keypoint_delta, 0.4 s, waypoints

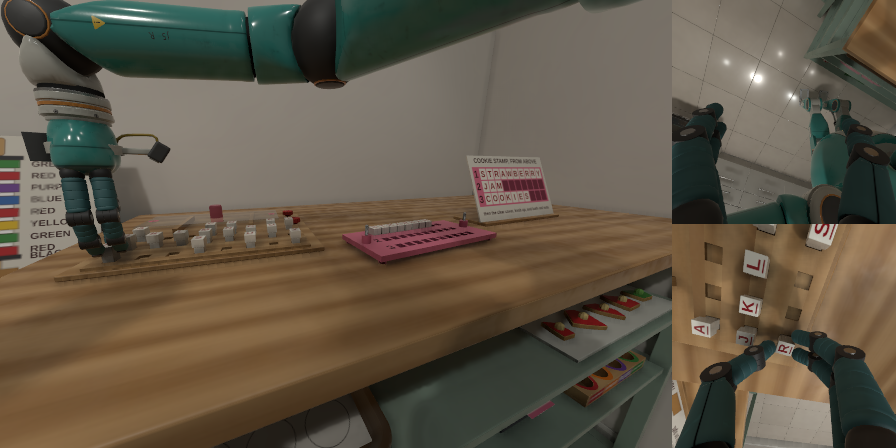R -307 94 290, -1 100 0, 59 1 -80, 17, tips 0 -18 145, 12 16 146, -12 16 147. L -368 -122 -198, 0 100 0, 70 0 72, 126, tips 0 75 145, 12 -74 147, -12 -74 147. Base. Head -46 14. Camera 135, 0 24 97, 100 0 0

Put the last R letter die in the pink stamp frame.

R503485501510500487490500514t500505498i500496499m500495498
